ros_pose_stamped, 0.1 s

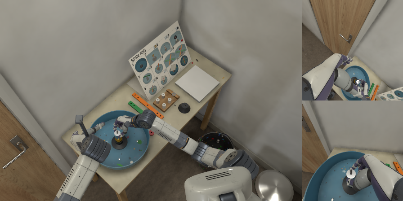R 638 -107 122, 5 56 -83, 98 -17 -5, 15, tips 16 25 124, 16 65 125, 7 45 63, -10 43 56, -22 42 51. L 578 52 492, 38 -67 -63, -56 -71 42, 96, tips 15 12 123, 21 -106 124, 4 -106 125, -13 -107 122, -28 -104 102. Camera 88 241 1470, 35 -39 -85, -74 -67 0
right_pose: {position: {x: 0.6385, y: -0.1067, z: 0.1221}, orientation: {x: -0.736, y: -0.611, z: -0.208, w: 0.206}}
right_gripper: {position: 0.0149}
right_thumb: {thumb_x: 0.0162, thumb_y: 0.0251, thumb_z: 0.1241}
right_index: {index_x: 0.0161, index_y: 0.0651, index_z: 0.1250}
right_middle: {middle_x: 0.0069, middle_y: 0.0449, middle_z: 0.0626}
right_ring: {ring_x: -0.0102, ring_y: 0.0428, ring_z: 0.0562}
right_little: {little_x: -0.0221, little_y: 0.0421, little_z: 0.0510}
left_pose: {position: {x: 0.5775, y: 0.0520, z: 0.4922}, orientation: {x: 0.878, y: -0.214, z: 0.294, w: 0.313}}
left_gripper: {position: 0.0960}
left_thumb: {thumb_x: 0.0150, thumb_y: 0.0120, thumb_z: 0.1231}
left_index: {index_x: 0.0211, index_y: -0.1056, index_z: 0.1242}
left_middle: {middle_x: 0.0040, middle_y: -0.1062, middle_z: 0.1253}
left_ring: {ring_x: -0.0126, ring_y: -0.1069, ring_z: 0.1215}
left_little: {little_x: -0.0282, little_y: -0.1044, little_z: 0.1022}

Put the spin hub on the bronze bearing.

right_pose: {position: {x: 0.6379, y: -0.1077, z: 0.1171}, orientation: {x: -0.736, y: -0.611, z: -0.207, w: 0.204}}
right_gripper: {position: 0.0000}
right_thumb: {thumb_x: 0.0182, thumb_y: 0.0462, thumb_z: 0.1180}
right_index: {index_x: 0.0183, index_y: 0.0460, index_z: 0.1187}
right_middle: {middle_x: 0.0069, middle_y: 0.0444, middle_z: 0.0629}
right_ring: {ring_x: -0.0104, ring_y: 0.0430, ring_z: 0.0560}
right_little: {little_x: -0.0217, little_y: 0.0422, little_z: 0.0511}
left_pose: {position: {x: 0.5769, y: 0.0518, z: 0.4925}, orientation: {x: 0.877, y: -0.214, z: 0.294, w: 0.313}}
